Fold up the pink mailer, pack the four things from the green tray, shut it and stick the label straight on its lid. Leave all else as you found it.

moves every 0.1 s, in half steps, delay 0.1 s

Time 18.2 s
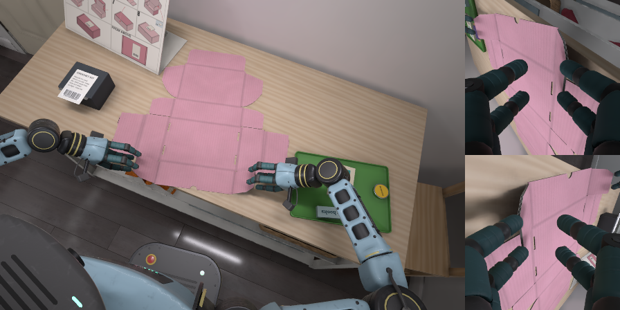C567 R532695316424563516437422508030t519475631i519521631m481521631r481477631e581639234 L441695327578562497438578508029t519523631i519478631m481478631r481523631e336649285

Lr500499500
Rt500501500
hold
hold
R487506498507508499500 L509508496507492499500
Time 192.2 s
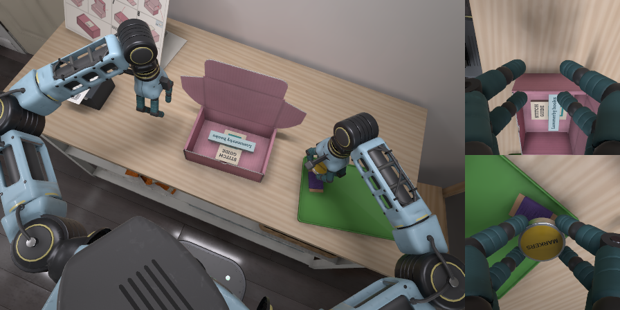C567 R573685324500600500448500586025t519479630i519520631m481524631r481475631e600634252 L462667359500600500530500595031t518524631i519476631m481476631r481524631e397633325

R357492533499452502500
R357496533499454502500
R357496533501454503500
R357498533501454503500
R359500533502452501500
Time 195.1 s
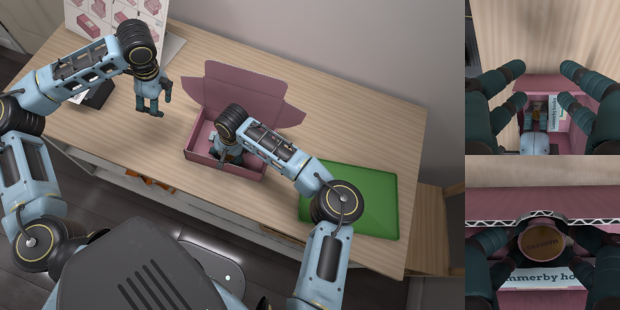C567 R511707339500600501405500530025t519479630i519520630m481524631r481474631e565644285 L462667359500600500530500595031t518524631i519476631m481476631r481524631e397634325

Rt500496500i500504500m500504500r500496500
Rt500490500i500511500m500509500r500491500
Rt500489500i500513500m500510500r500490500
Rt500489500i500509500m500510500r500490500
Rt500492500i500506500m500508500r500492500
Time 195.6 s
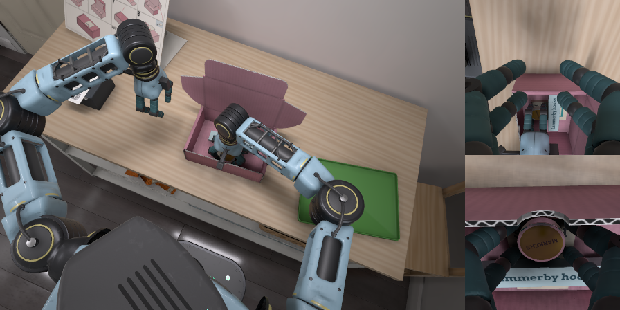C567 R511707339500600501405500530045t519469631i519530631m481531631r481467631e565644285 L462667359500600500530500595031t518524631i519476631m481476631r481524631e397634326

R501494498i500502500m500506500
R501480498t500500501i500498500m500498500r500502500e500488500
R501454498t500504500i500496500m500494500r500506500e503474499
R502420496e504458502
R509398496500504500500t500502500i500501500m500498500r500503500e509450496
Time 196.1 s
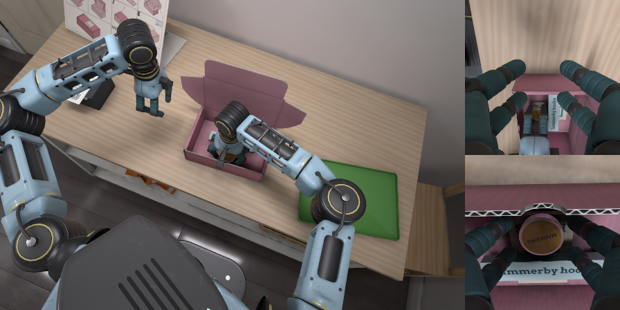C567 R511703339500600500405500530049t519466631i519531631m481533631r481465631e565642285 L462667359500600500530500595031t518524631i519476631m481476631r481524631e397634325

R525392490500512500500r500502500
R548410486499522502500
R571442480499534502500
R589472476500542500500i500501501
R597488473500546500500
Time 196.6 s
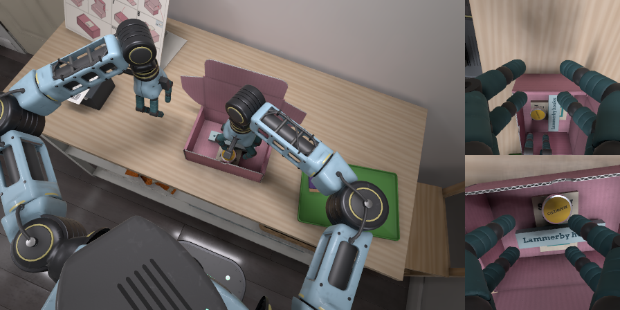C567 R519686337499600501409499542049t519467631i519532630m481532631r481467631e571634282 L462667359501600500530500595031t518524631i519476631m481476631r481524631e397634325

R597494473498548499500
R597496473498548499500e561492451
R597496473498548499500e558492449
R597496473500548500500
R599494474500548500500
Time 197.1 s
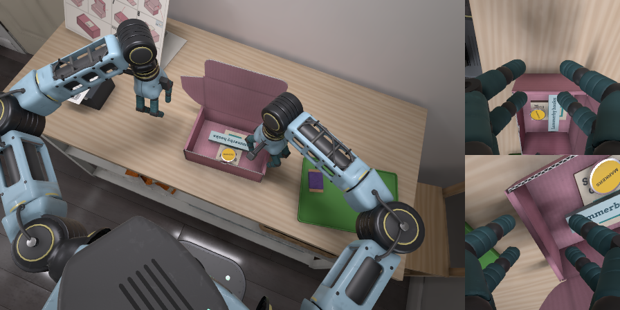C567 R539685333500600501429499570050t519467631i519533631m481532631r481467631e584633272 L462667359501600499530500595031t518524631i519476631m481476631r481524631e397634325

R599496474500546500500
R599498474498546499500
R597502473498548499500
R596508475498548499500
R594514474501548498500
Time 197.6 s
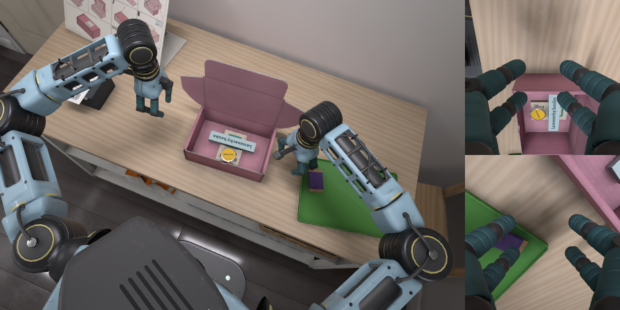C567 R559685328499600501456499590050t519467631i519533631m481532631r481467631e595634261 L462667359500600500530500595031t518524631i519476631m481476631r481524631e397634325

R594520474501548498500e530508450
R594522474501548498500e525504452
R594524474500548500500 Le505500503
R594524474498548499500
R581518478500540500500
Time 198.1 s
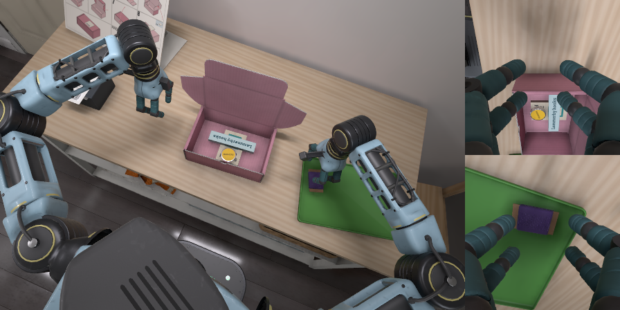C567 R578689323500600501488499599050t519467631i519533631m481532631r481467631e601635250 L462667359500600500530500595031t518524631i519476631m481476631r481524631e397634325

R553512484498526499500
hold
R506500496
hold
hold
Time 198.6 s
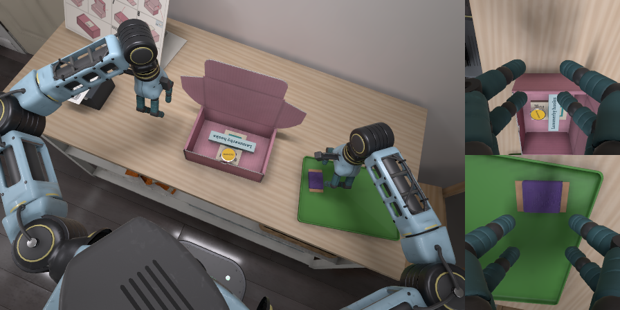C567 R587691321500600500503500600050t519467631i519533631m481532631r481467631e603635246 L462667359500600500530500595031t518524631i519476631m481476631r481524631e397634325

hold
hold
R498498499
hold
hold
R498498499
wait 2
R497522496502504501500t500490500i500511500m500511500r500489500
R496546495502508501500t500479500i500521500m500522500r500479500
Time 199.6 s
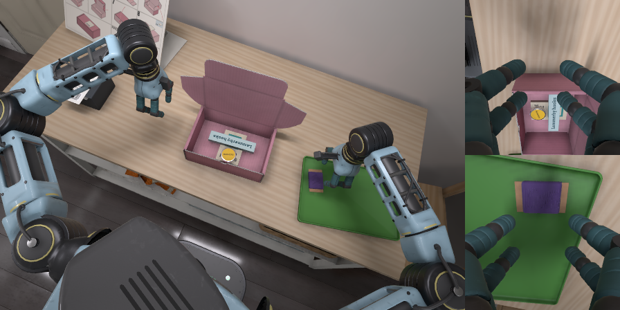C567 R586691321500600500503500600050t519467631i519533631m481532631r481467631e603635246 L462667359500600500530500595031t518524631i519476631m481476631r481524631e397634325

R496566495500510500500
R496570495500508500500
R497564496i500506499
R499554497m500502500
R499544497
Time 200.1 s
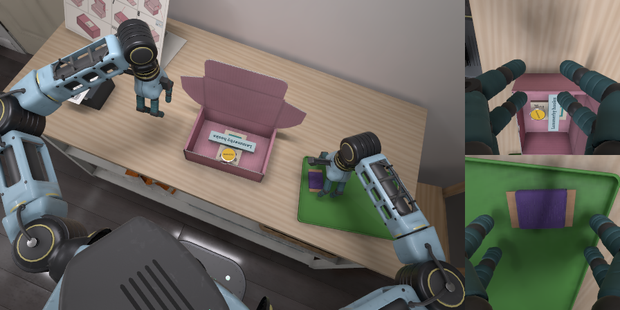C567 R586703321500600500508500600091t519446631i519553631m481553631r481447631e603639246 L462667359500600500530500595031t518524631i519476631m481476631r481524631e397634325

R499532497
R499522497
hold
hold
hold
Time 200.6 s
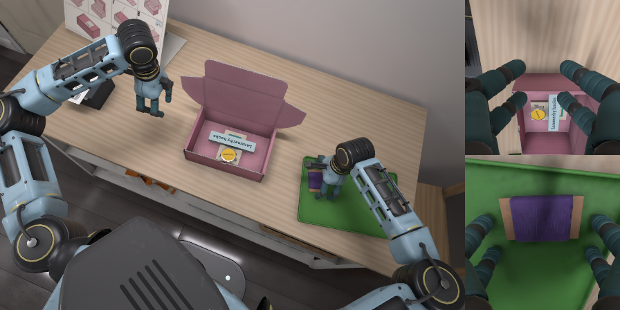C567 R586709321500600500508500600091t519446631i519554631m481554631r481447631e603642246 L462667359500600500530500595031t518524631i519476631m481476631r481524631e397634325

hold
Rt500512500i500489500m500489500r500511500
Rt500504501i500495501m500495501r500505501
Rt500504500i500496500m500497500r500504500
Rt500504500i500496500m500496500r500504500
Rt500503499m500497499
Rt500504500i500496500
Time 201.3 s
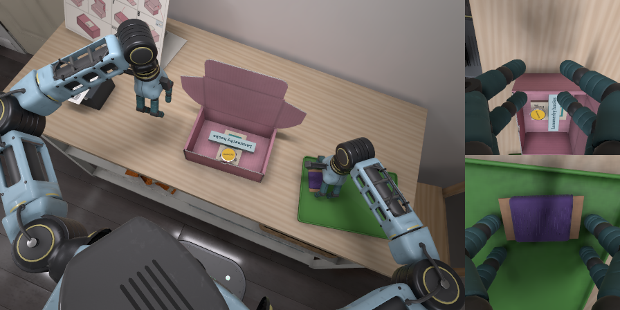C567 R586709321500600500508500600077t519454631i519547631m481547632r481454631e603642246 L462667359500600500530500595031t518524631i519476631m481476631r481524631e397634325

Rt500503500i500496500m500496500r500503500
Rt500504500i500495500m500495500r500505500
R503498499i500495500r500505500
R508498497t500504500i500494500m500495500r500505500
R513498497t500505500i500493500m500496500r500504500
R515500497
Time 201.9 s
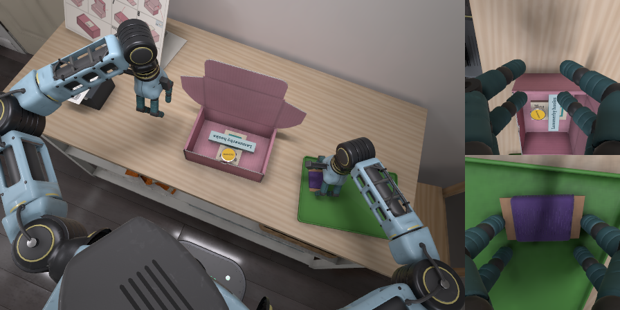C567 R586709321500600500508500600071t519457631i519544631m481541631r481460631e603642246 L462667359500600500530500595031t518524631i519476631m481476631r481524631e397634325

R515500497t500504500i500495500m500499500r500501500
Rt500503500i500496500m500501500r500499500
Rt500502500m500502500
Ri500497500r500498500
Rm500502500
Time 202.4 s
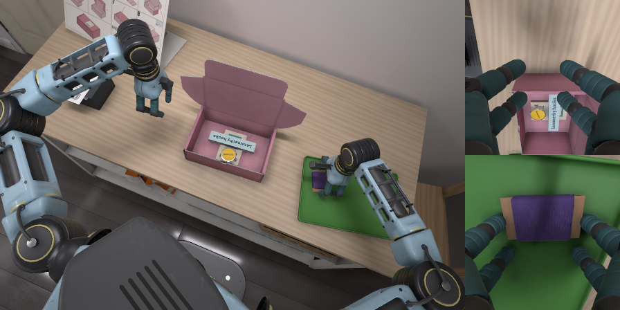C567 R589709320500600500508500600070t519458631i519544631m481540631r481461631e603642246 L462667359500600500530500595031t518524631i519476631m481476631r481524631e397634325

Rr500498500
Rt500501500i500498500r500499500
Ri500499500m500499500r500501500
Rt500499500i500501500m500501500r500499500
Rt500497500i500503500m500503500r500497500
Rt500494500i500505500m500505500r500495500
Rt500493500i500507500m500509500r500491500
Rt500495500i500503500m500507500
hold
R498496499
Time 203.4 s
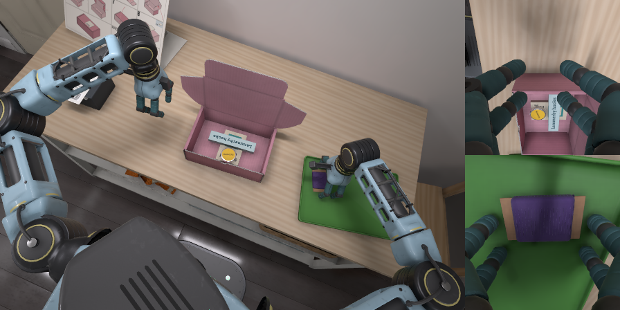C567 R589709320500600500508500600084t519450631i519550631m481548631r481452631e603642246 L462667359500600500530500595031t518524631i519476631m481476631r481524631e397634325

R498482499
R498466499
R489444499
R480428499
R473416500
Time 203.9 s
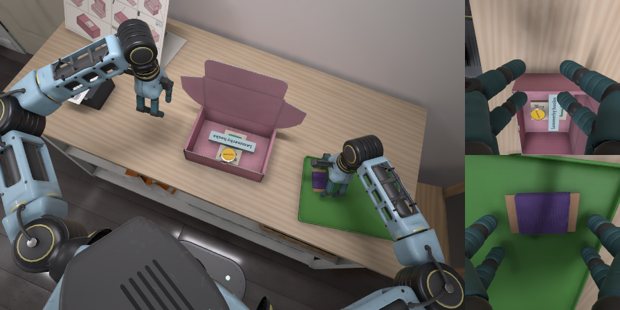C567 R588703321500600500508500600084t519450631i519550631m481549631r481451631e603641245 L462667359500600500530500595031t518524631i519476631m481476631r481524631e397634325

R473418500500494500500
R479440501500466500500
R488466501500432500500e497488505
R496488498500404500500e498494504
R498496499500392500500e498492504
